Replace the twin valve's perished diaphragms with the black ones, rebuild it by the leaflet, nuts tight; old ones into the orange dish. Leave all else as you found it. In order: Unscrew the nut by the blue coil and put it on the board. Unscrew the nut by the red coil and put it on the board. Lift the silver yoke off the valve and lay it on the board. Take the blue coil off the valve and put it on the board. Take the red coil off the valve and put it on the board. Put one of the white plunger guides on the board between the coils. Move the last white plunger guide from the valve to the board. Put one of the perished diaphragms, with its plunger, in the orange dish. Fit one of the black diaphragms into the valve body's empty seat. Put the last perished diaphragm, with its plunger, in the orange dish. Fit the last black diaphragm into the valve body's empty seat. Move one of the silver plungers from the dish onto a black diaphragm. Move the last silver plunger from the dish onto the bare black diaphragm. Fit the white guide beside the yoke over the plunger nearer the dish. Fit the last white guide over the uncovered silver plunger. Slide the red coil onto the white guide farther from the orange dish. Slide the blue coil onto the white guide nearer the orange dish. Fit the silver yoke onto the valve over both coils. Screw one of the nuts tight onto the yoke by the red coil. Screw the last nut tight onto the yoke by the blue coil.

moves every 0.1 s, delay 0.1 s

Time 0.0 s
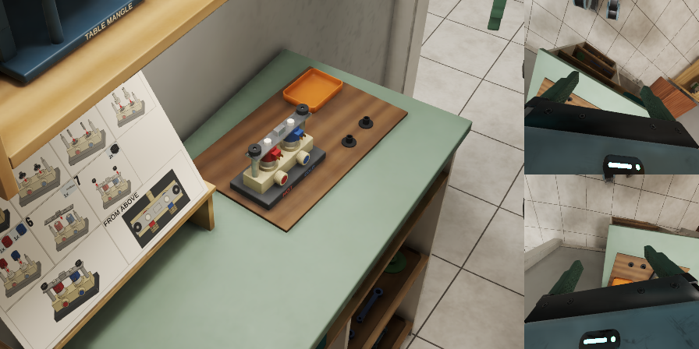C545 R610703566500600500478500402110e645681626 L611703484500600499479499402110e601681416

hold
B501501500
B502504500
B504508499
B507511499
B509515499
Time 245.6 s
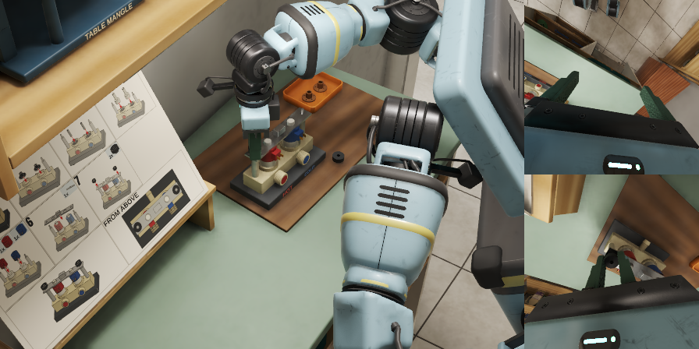C545 R496743511500600500493500600022e565694544 L544703418500600499474499403110e530681350

hold
hold
R500500500500491500500
R500500500500473500500
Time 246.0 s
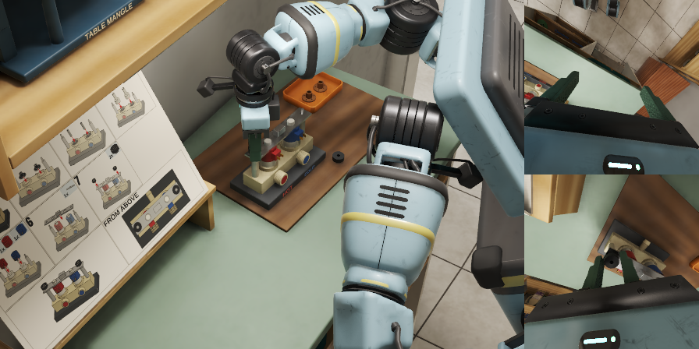C545 R496743511500600500488500599029e565694544 L544703418500600499474499403110e530681350

R500500500500458500500
R501500500500452500500
R501500500500451500500
R500500501500451500500
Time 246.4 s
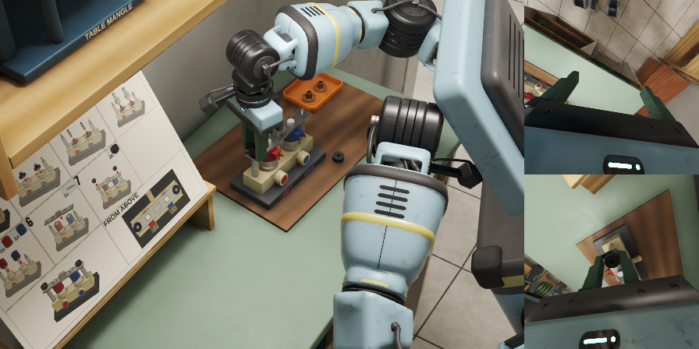C545 R496743511500600500435500576029e564696544 L544703418500600499474499403110e530681350

R500500500500451500500e500501500
R500500500500451500500
R500500500500451500500
R500501500500451500500
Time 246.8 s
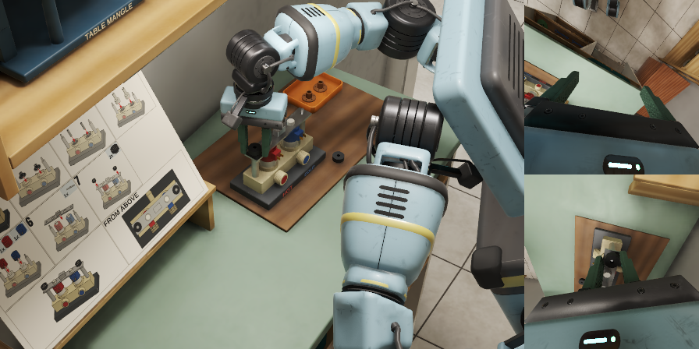C545 R496743511501600500401500513029e564697544 L544703418500600499474499403110e530681350

R500500500499452500500
R500499500499451500500
R500500500500452500500
R500500500500452500500e499500499
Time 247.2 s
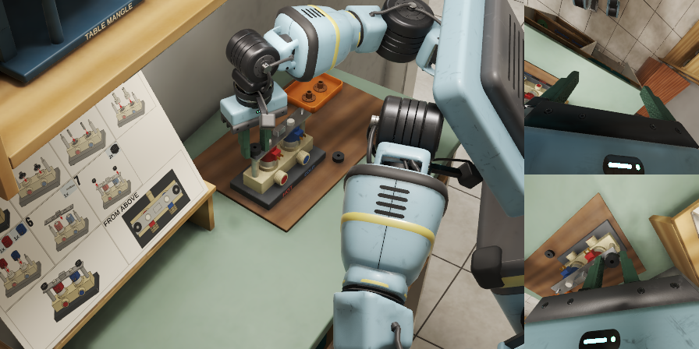C545 R496743511501600500418500443029e564699545 L544703418500600499474499403110e530681350

R499500499500451500500
R499499500500451500500
R500500500500459500500
R500500500500477500500
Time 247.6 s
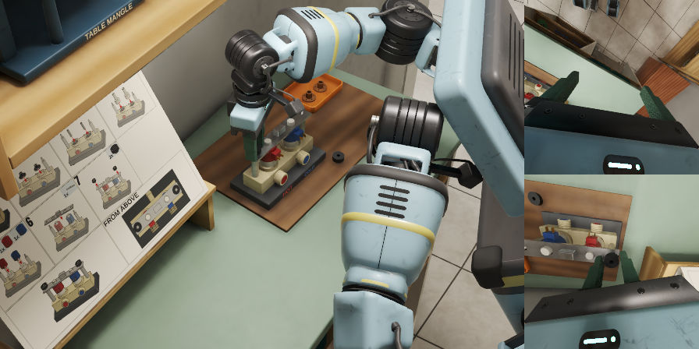C545 R496743511501600500475500403029e563700544 L544703418500600499474499403110e530681350

hold
hold
R500500500500501500490
hold
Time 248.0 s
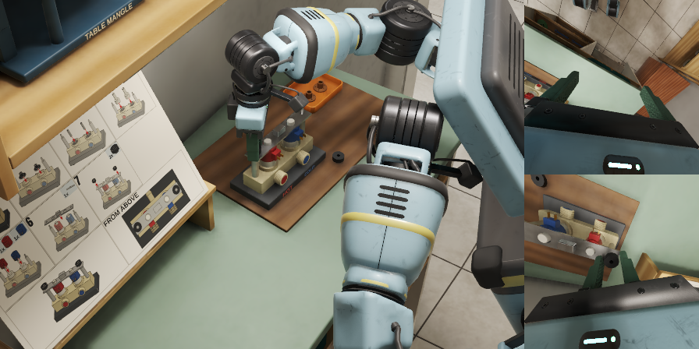C545 R496743511501600500487500401028e563701544 L544703418500600499474499403110e530681350

hold
hold
R500500500500508500495
R500500500500530500500
R500500500500548500500
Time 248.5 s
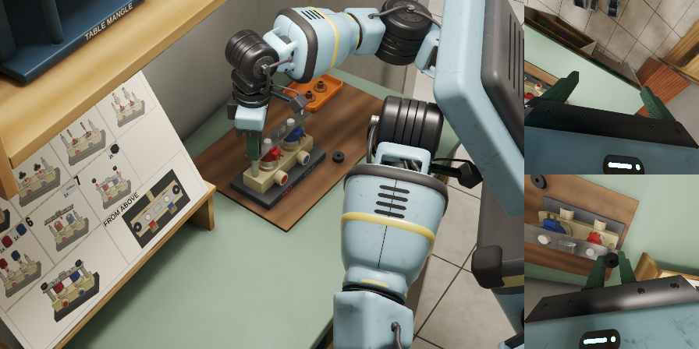C545 R496743511501600500482500402023e563701544 L544703418500600499474499403110e530681350

R500500500500554500500e503494501
R500500500500556500500
R500500500500556500500
R500500500501556500500
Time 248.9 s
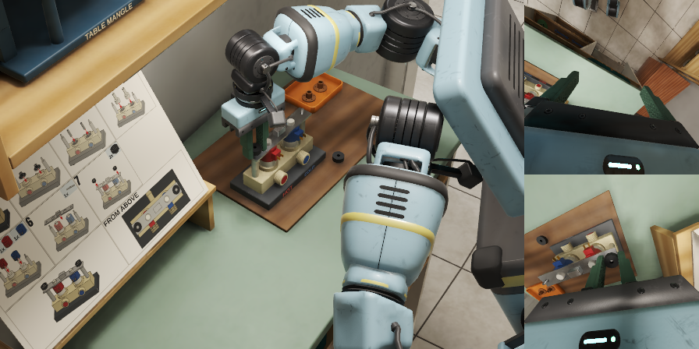C545 R496743511501600500419500442023e564699545 L544703418500600499474499403110e530681350

R500500500501556500500
R500500500500556500500
R500500500500556500500
R500500500500555500500e501493499
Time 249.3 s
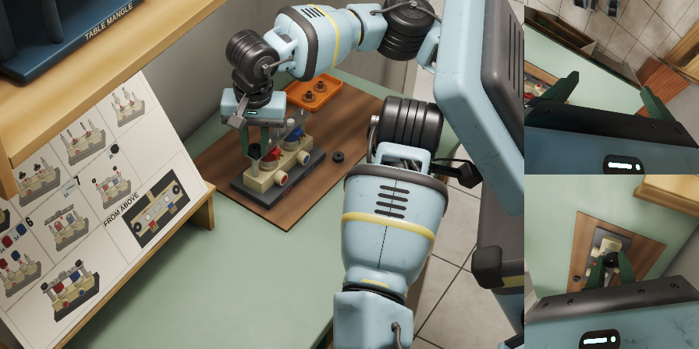C545 R496743511500600500402500521023e564698545 L544703418500600499474499403110e530681350

R500500500500555499500
R500501500500556499500
R500501500501556500500
R500501500501547500500
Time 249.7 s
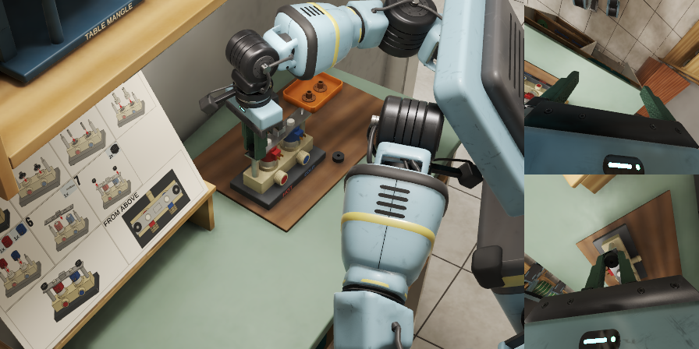C545 R496743511501600500450501587023e564696544 L544703418500600499474499403110e530681350

R500501500500526500500
R500500500500508500510
R500500500500501500506
hold
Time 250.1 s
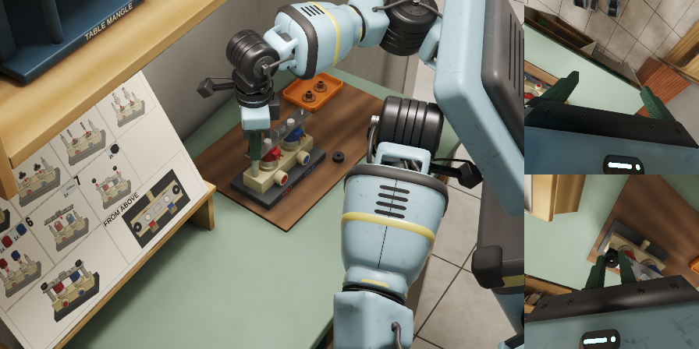C545 R496743511500600500492500600023e565695544 L544703418500600499474499403110e530681350

hold
R500500500500491500500
R500500500500470500500
R500500500500452500500e500501500
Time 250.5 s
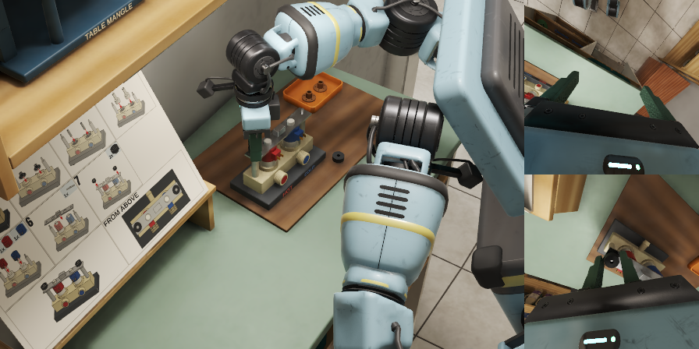C545 R496743511500600500487500599029e565695544 L544703418500600499474499403110e530681350

R500500501500445500500
R500500500500444500500
R500500500499444500500
R500500500499444500500
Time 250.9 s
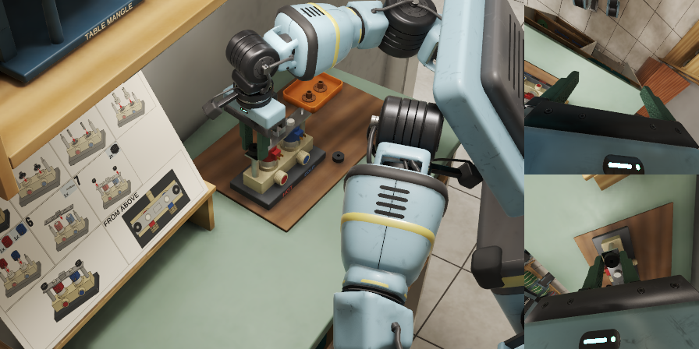C545 R496743511501600500422500562029e564696544 L544703418500600499474499403110e530681350

R500500500500444500500
R500500500500444500500
R500500500500444500500e500501500
R500500500499444500500
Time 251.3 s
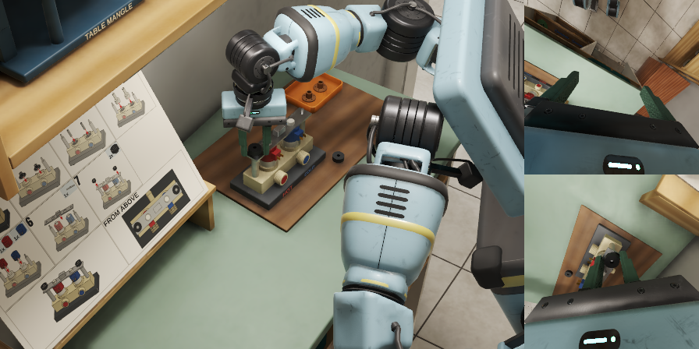C545 R496743511501600500401501484029e564699545 L544703418500600499474499403110e530681350

R500500500499444500500
R500500500500445500500
R500500500500445500500
R500500499500444501500
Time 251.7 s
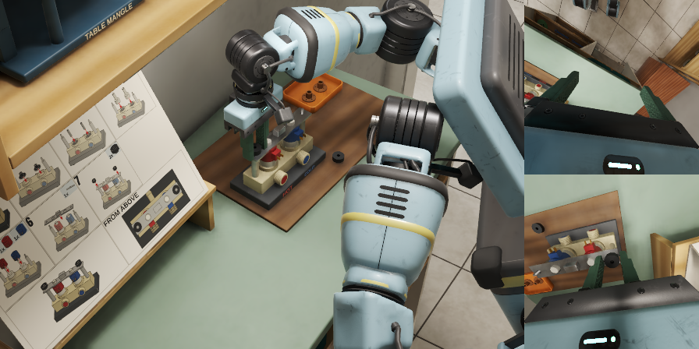C545 R496743511501600500446500416029e563700545 L544703418500600499474499403110e530681350

R500501500500444500500e500501500
R500500500500453500500
R500499500500475500500
R500500500
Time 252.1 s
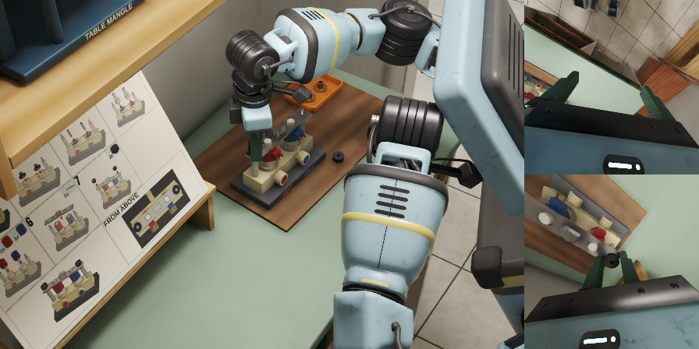C545 R496743511500600500522500402029e563701545 L544703418500600499474499403110e530681350

hold
R500500500500500500490
hold
R500500500
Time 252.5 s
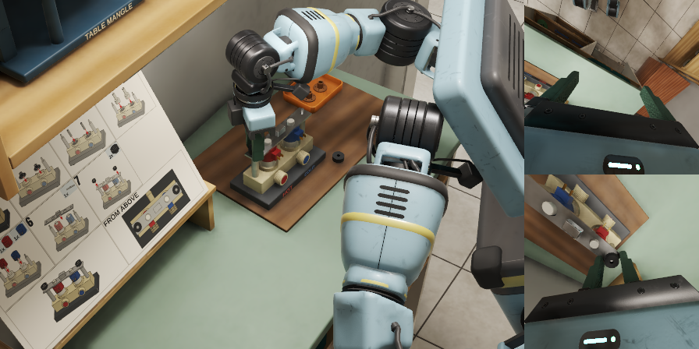C545 R496743511501600500528500404023e563701545 L544703418500600499474499403110e530681350

hold
R500500500500509500500
R500500500500530500496
R500500500500548500500
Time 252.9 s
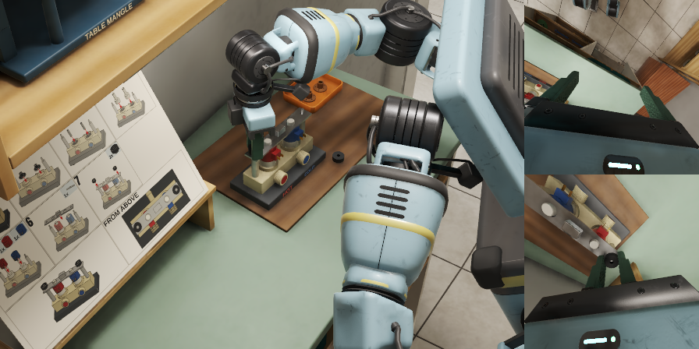C545 R496743511501600500517500402023e563701545 L544703418500600499474499403110e530681350

R500500500500555500500
R500501500500556500500e501495500
R500501500500556500500
R500501500500555500500
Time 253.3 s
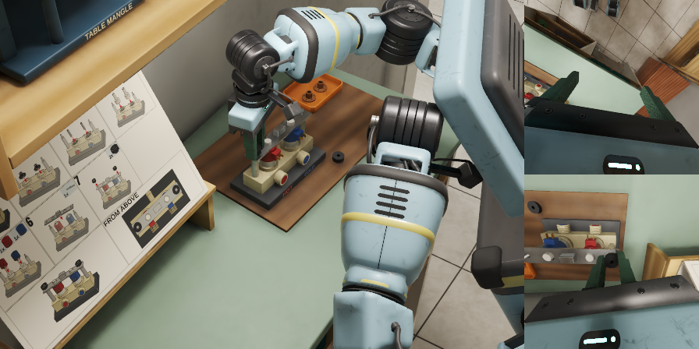C545 R496743511500600500449500414022e563700545 L544703418500600499474499403110e530681350

R500501500500556499500
R500501500500556499500
R500501500501556500500
R500501500501556500500e501494499
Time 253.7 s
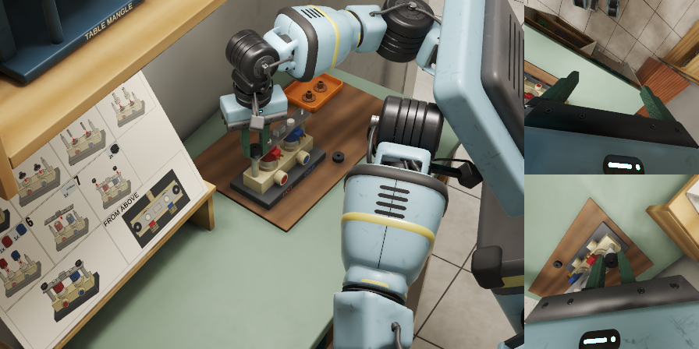C545 R496743511500600499402500480022e564699545 L544703418500600499474499403110e530681350

R500501500500556499500
R500501500500555499500
R500501500501555499500
R500501500501556499500
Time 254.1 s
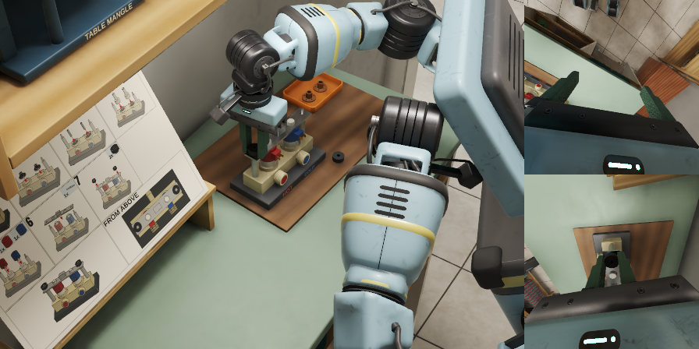C545 R496743511500600500419500559022e564697544 L544703418500600499474499403110e530681350

R500501500500556500500e501493499
R501501500500547500500
R501501500500526500500
hold
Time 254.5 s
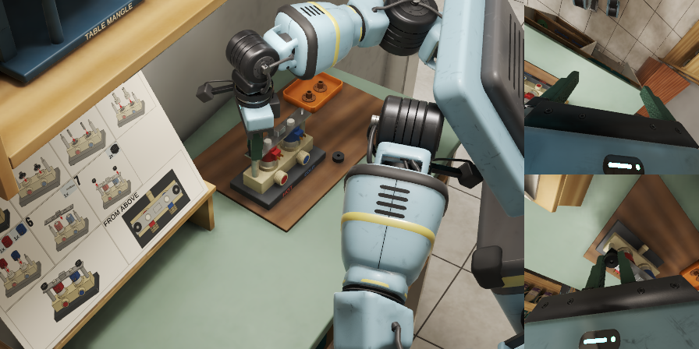C545 R496743511500600500485500599022e565695544 L544703418500600499474499403110e530681350

hold
R500500500500500500500
hold
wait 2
R500500500500500500510
